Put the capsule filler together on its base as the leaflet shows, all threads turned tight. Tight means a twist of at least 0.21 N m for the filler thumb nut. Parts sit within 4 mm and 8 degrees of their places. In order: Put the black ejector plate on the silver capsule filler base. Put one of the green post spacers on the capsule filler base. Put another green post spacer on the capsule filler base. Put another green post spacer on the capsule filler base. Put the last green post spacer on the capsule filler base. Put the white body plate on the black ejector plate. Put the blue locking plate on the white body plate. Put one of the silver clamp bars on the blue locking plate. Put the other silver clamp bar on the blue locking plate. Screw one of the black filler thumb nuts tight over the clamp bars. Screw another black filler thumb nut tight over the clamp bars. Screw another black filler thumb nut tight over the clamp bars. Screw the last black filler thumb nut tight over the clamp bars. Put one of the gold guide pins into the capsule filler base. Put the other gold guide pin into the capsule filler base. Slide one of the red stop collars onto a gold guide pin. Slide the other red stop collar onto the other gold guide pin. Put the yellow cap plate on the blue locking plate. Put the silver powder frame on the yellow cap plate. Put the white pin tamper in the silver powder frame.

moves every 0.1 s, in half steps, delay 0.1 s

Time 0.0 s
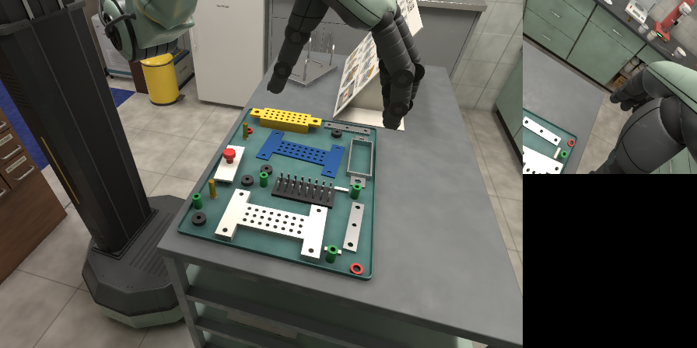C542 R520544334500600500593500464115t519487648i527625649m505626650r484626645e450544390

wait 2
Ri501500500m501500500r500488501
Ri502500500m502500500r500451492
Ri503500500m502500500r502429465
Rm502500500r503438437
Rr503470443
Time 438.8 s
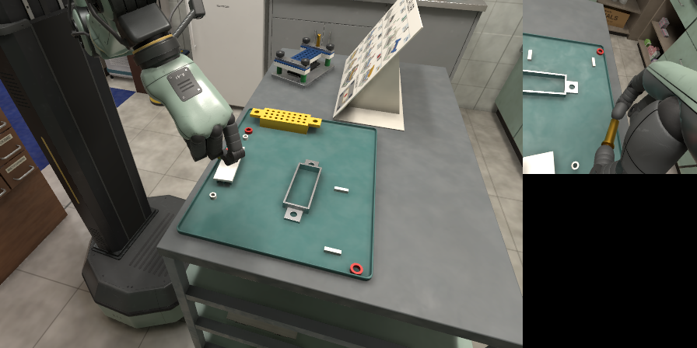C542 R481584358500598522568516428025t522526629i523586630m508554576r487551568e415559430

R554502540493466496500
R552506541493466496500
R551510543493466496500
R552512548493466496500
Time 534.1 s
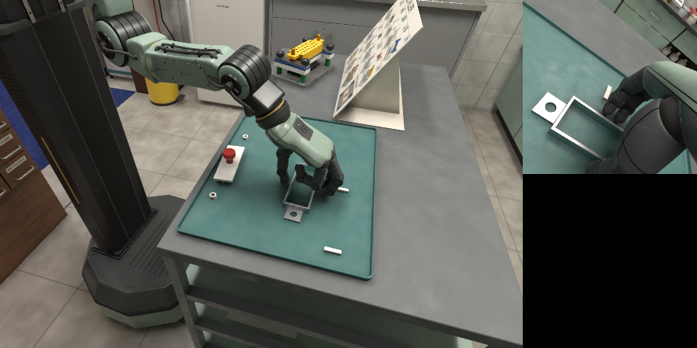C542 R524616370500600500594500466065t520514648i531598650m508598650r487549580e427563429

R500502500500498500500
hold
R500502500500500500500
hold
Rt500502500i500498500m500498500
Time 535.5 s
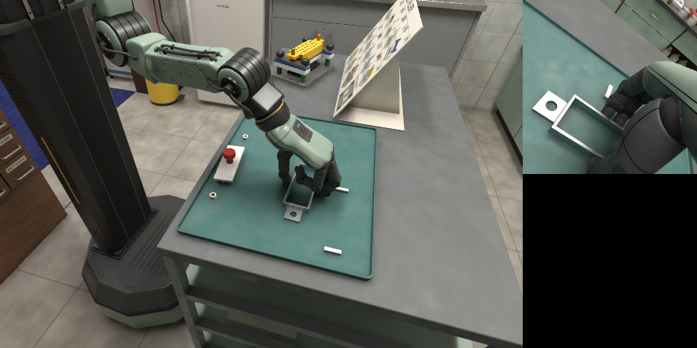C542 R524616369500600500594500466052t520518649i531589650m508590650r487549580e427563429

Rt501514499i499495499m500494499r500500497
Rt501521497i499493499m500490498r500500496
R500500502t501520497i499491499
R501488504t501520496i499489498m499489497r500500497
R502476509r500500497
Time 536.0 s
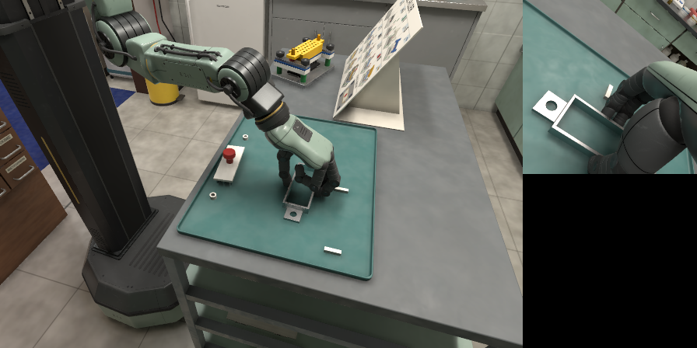C542 R524616370500600500594500466049t520521649i531589650m508589650r487549576e427563429

R504466526500502500500t501520497r500500497
R505462547500504500500r500500497
R508462570500504500500r500501497
R509464589500506500500
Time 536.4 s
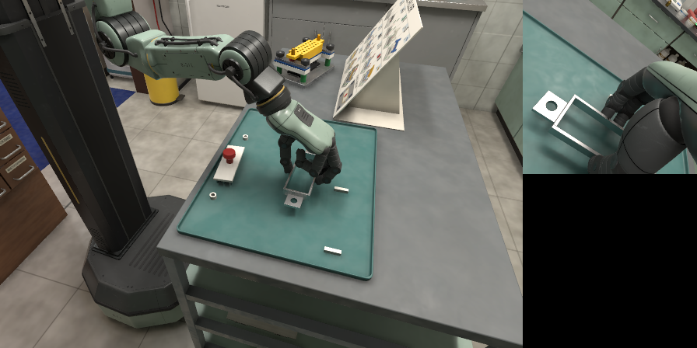C542 R524610375500600500594500465049t519521649i531588650m508588650r487549573e425564432

R511466599500506500500r500501497
R512466602500506500500
R512466602502506500500
R512466602502506500500r500501498
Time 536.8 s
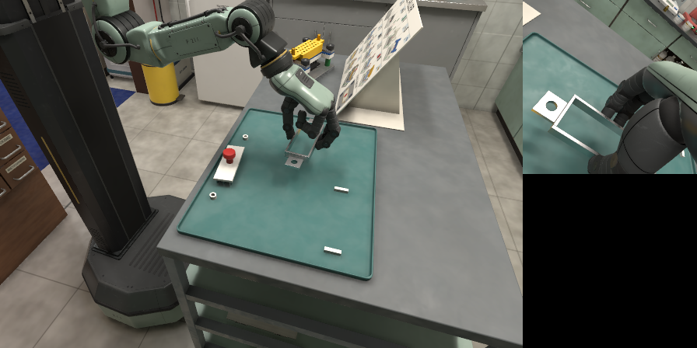C542 R527602396500600499592499460049t519521649i531588650m508588650r487550569e421565439

R512468604502506500500
R514470604502506500500
R514472604502506500500
R513472606502506500500
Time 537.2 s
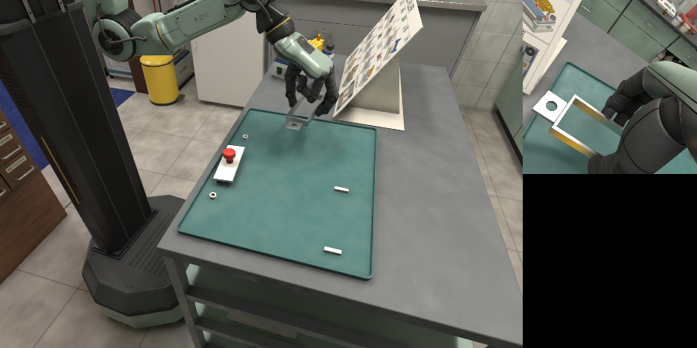C542 R529595419500600499590499455049t519521649i531588650m508588650r487551567e420566443

R513472606502506500500
R513474606501506502500
R513478606500506502500
R513480606500506500500
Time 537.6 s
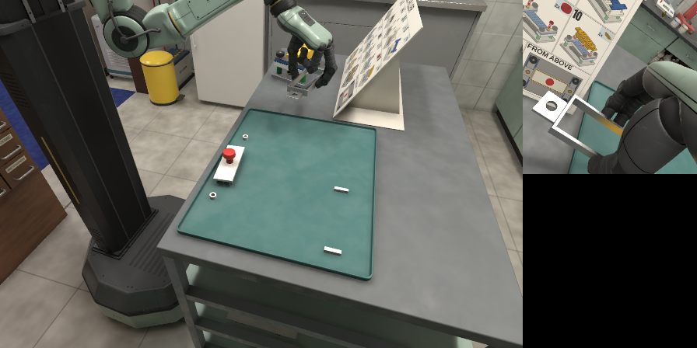C542 R532589443500600499587499451049t519521649i531588650m508588650r487551567e424565447

R513480606502506500500
R511482606502506500500
R513482606502506500500
R513484606502506500500
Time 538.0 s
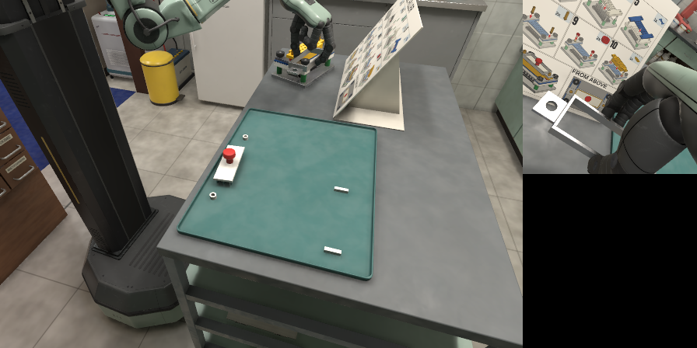C542 R535585466500600499584499446049t519521649i531588650m508588650r487551567e432563455

R513488608502506500500
R513492608502506500500
R513498606502506500500
R512502604500504500500
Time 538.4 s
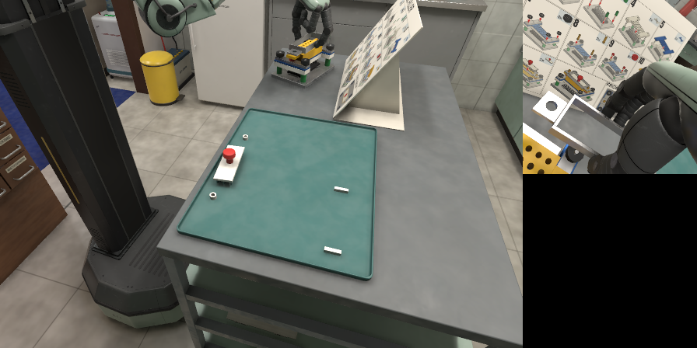C542 R538582490500600499581499442049t519521649i531588650m508588650r487551567e441558466

R509508591500504500500
R507512572502504500500
R505516548
R504518528502502500500
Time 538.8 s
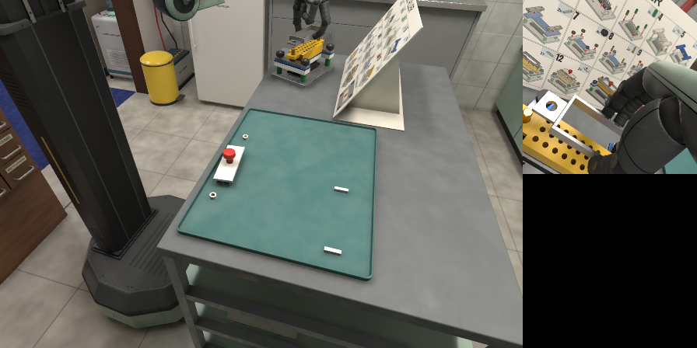C542 R540584510500600499579499439049t519521649i531588650m508588650r487551567e447552477

R502512511
hold
hold
hold
